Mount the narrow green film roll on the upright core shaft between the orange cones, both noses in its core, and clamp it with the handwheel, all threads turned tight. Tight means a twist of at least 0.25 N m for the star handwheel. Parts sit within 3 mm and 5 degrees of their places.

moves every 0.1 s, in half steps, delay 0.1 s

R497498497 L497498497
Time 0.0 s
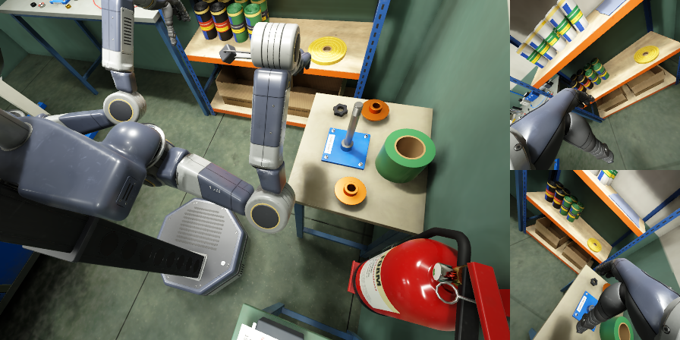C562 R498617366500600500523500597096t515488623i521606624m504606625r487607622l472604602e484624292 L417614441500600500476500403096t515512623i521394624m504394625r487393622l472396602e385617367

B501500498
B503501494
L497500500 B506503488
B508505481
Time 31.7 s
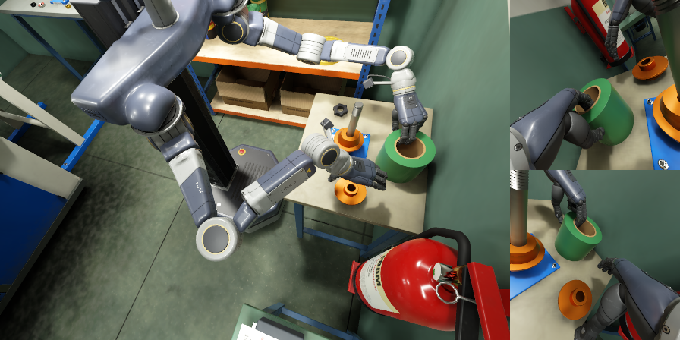C562 R543678326500600500600500497096t516479618i521615618m504616620r488616616l472613596e454635279 L585684364503597475485525596027t515473624i523431625m507431626r490460561l479461555e523656448

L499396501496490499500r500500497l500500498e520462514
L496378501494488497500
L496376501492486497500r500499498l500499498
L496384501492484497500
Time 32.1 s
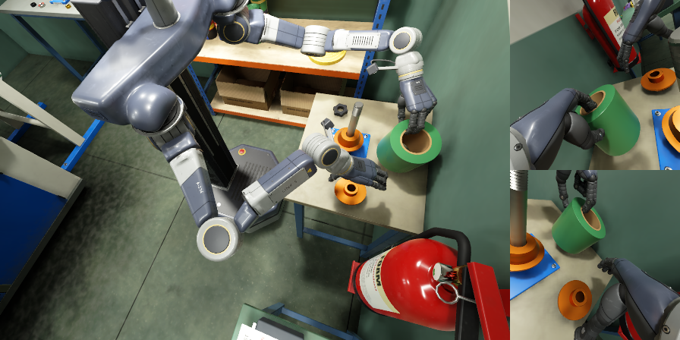C562 R543678326500600500600500497096t516479618i521615618m504616620r488616616l472613596e454635279 L585663364506597475478525594029t514474624i523430626m507430627r491460558l479461553e527648451

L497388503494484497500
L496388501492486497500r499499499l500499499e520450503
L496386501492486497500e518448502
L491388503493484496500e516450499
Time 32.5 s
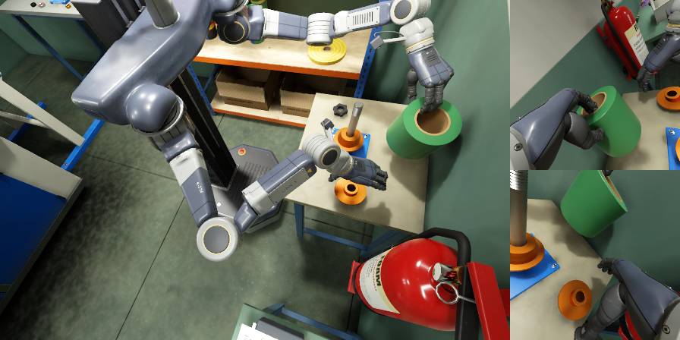C562 R543678326500600500600500497096t516479618i521615618m504616620r488616616l472613596e454635279 L585640364510596473468528590029t514474624i523430626m507431627r490459557l478459551e531637452

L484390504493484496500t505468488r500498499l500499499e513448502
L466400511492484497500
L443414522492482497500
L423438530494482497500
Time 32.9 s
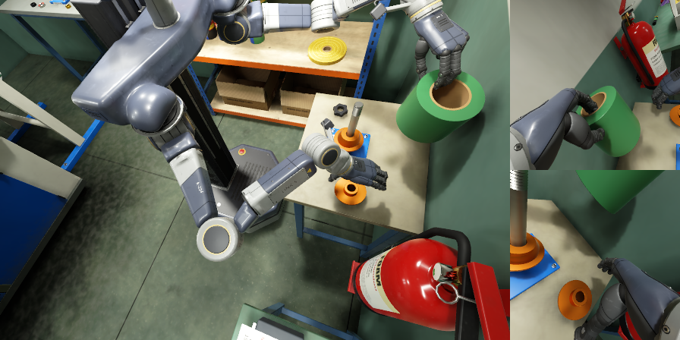C562 R543678326500600500600500497096t516479618i521615618m504616620r488616616l472613596e454635279 L580619365515595472457532585029t515474624i522430626m507431627r490457556l478458550e533628454

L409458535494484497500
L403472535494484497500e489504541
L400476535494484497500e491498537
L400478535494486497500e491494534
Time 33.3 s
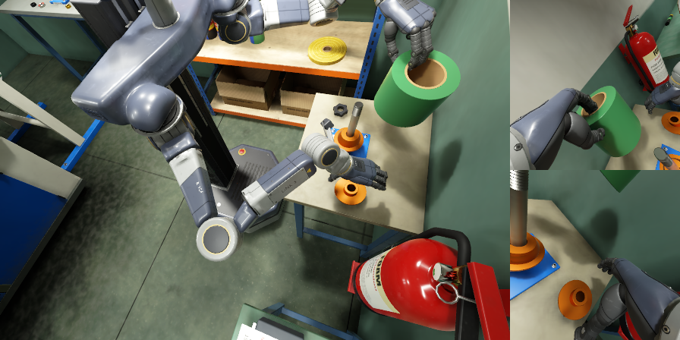C562 R543678326500600500600500497096t516479618i521615618m504616620r488616616l472613596e454635279 L561612373520594472447534577029t515474624i522430626m507431627r490457556l478458550e531628463

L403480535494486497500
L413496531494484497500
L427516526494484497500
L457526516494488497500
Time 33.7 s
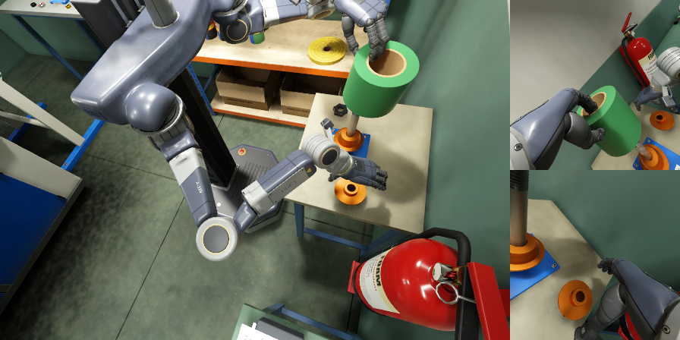C562 R543678326500600500600500497096t516479618i521615618m504616620r488616616l472613596e454635279 L542611380524593473439536570029t515474624i522430626m507431627r490457556l478458550e529627467

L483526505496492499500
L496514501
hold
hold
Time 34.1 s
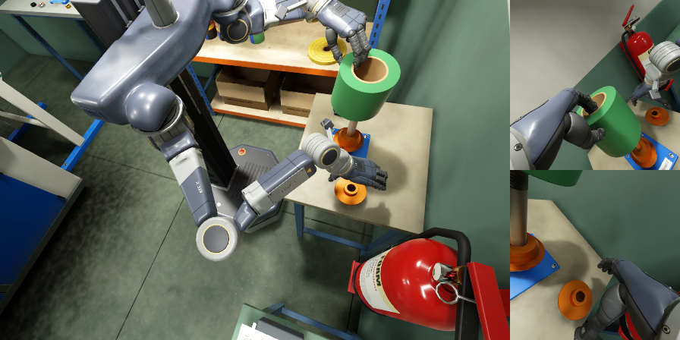C562 R543678326500600500600500497096t516479618i521615618m504616620r488616616l472613596e454635279 L538617381525593473435537566029t515474624i522430626m507431627r490457556l478458550e528630468

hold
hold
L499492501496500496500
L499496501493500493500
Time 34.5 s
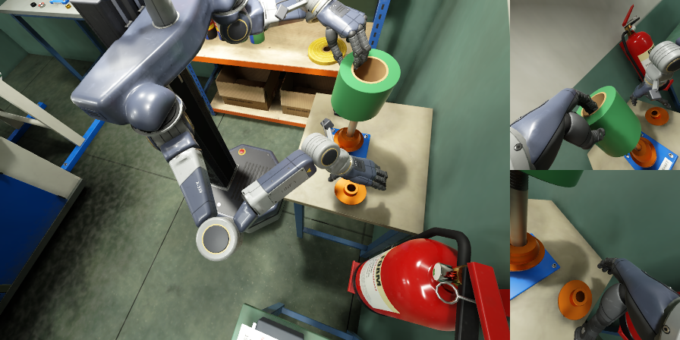C562 R543678326500600500600500497096t516479618i521615618m504616620r488616616l472613596e454635279 L538617381525593473435537566029t515474624i522430626m507431627r490457556l478458550e528630468

L496502501490500487500
L494524503489500486500i500517495m498519491e478548521
L494556503489500489500e461576529
L494582503492500491500e446596525
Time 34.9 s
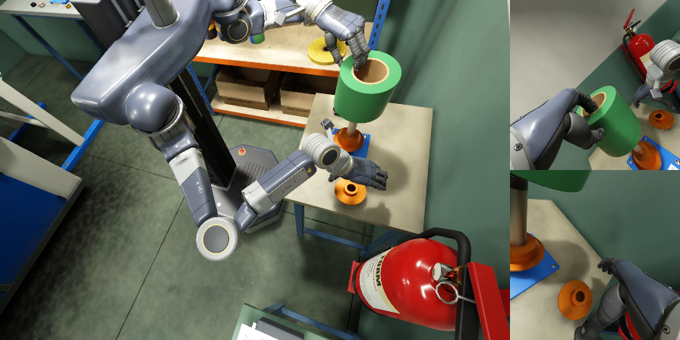C562 R543678326500600500600500497096t516479618i521615618m504616620r488616616l472613596e454635279 L539622381531590469437544564029t515474624i523430626m507431627r490457556l478458550e524641472

L496592501e433600523
L496594501e422596520
L496592501e413590517
L494580500e415576513
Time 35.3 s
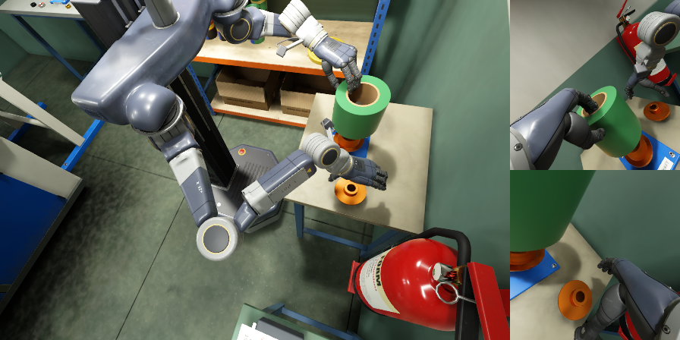C562 R543678326500600500600500497096t516479618i521615618m504616620r488616616l472613596e454635279 L539645381532589467438546564029t515474624i524431626m507431627r490457556l478458550e507662477

L494560500
L496542501
L496530501
L496522501
